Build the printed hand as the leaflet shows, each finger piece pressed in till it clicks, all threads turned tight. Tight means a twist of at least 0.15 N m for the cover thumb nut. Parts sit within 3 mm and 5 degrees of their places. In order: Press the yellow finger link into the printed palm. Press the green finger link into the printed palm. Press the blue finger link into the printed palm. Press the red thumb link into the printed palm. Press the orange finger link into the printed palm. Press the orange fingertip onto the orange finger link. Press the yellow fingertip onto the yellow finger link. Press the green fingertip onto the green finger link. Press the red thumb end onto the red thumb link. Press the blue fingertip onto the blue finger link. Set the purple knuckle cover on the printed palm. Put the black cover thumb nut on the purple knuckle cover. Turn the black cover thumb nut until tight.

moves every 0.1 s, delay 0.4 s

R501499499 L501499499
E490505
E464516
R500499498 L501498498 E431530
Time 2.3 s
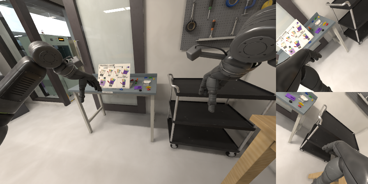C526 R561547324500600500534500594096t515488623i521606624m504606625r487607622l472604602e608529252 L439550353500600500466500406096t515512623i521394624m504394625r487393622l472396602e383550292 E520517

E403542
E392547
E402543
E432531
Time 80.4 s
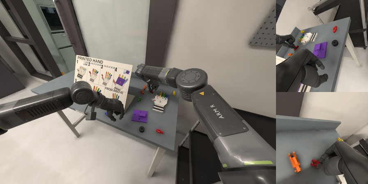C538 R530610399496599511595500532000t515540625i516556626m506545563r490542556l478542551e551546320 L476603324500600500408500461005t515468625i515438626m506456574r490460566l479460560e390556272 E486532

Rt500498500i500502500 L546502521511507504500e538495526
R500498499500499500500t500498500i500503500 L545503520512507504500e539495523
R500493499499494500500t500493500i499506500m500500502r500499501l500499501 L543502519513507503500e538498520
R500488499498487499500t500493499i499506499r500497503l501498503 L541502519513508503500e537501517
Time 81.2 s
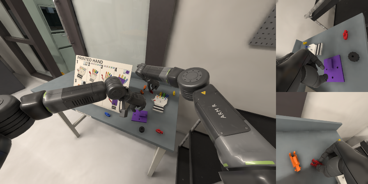C538 R530609399496599510593500538004t515535625i516562626m506545564r490542557l478541552e552545320 L504601338494597524403500475005t515468625i515438626m506456574r490460566l479460560e412553287 E486532

R498496499496454493500t500501500r500500502e527496496 L531513515508505501500
R498497499497455493500m500500502r500500502l500500502 L514518508504502500500
R497495498499455492500m500501502r500500502 L504516502
R498496497500455492500r500500502l501500502 L500511499e501516500
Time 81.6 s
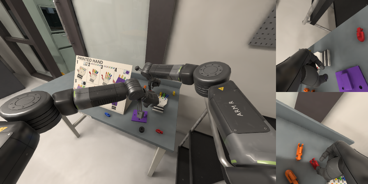C538 R530607399499600501558500581006t515531624i515562625m506543570r490540562l479539556e564539319 L523603348494590542401500486005t515468625i515438626m506456574r490460566l479460560e429554293 E486532

R499496497502455492500e522506495 L499507499501500500500e500516499
R500497498503455493500m500500501e520508495 L499506499e500514499
R499496497504457494500m500500501
R500498497504459494500
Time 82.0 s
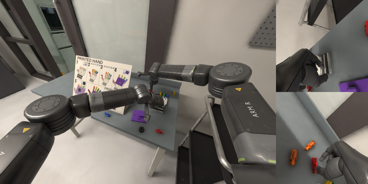C538 R530606399511599500496500600005t515532624i516562625m506543573r490540565l478539558e575538316 L529610352494588547401500489005t515468625i515438626m506456574r490460566l479460560e438558294 E486532

R501499497505460495500 Li500499500
R501500497506459495500e511533499
R501500497507459496500e506541500
R502501497507458497500e497541502 Li500498500
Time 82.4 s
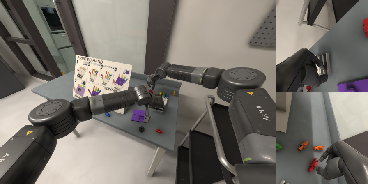C538 R530604399517598514437500577005t515532624i516561625m506543574r490540566l479539560e584541314 L530611352495587548401500489005t515468625i515439625m506456574r490460566l479460560e438562294 E486532

R503502497508456499500
R502502498508455500500
R501503499508460501500
R500505499506471501500
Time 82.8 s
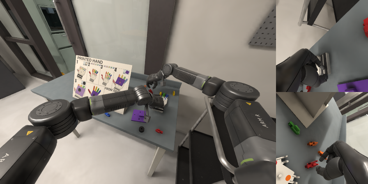C538 R530605399509595530404500528005t515532624i516561625m506543574r490540566l479539560e589553313 L530611352495587548401501489005t515468625i516439625m506456574r490460566l479460560e438562294 E486532

R500508498504483500500
R500508498502492500500 Li499498501
R500508499
R500505499
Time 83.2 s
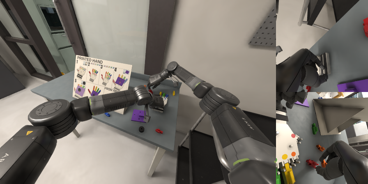C538 R530606398487591540405499470005t515532624i516561625m506543574r490540566l479539560e581563316 L530611352495587548401501489005t515468625i515439625m506456574r490460566l479460560e438562294 E486532

R499502499
hold
R499499499
hold
